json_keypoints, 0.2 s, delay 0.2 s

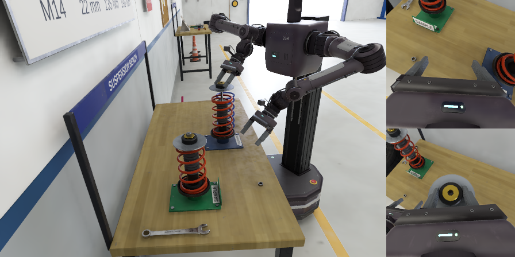R 546 15 333, 72 3 -69, 5 -100 0, 58. L 556 247 141, 71 -11 -69, -15 -99 0, 110. Base. Camera 1258 1022 730, -42 -78 -46, -86 50 -7
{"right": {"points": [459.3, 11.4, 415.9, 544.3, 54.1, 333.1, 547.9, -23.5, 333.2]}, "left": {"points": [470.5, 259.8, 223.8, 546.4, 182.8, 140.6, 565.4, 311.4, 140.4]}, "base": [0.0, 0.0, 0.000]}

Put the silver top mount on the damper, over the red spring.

{"right": {"points": [459.0, 11.6, 384.5, 544.5, 47.8, 302.0, 547.6, -16.4, 302.0]}, "left": {"points": [470.1, 260.1, 223.8, 546.1, 183.1, 140.7, 565.1, 311.7, 140.4]}, "base": [-0.2, -0.1, 0.000]}
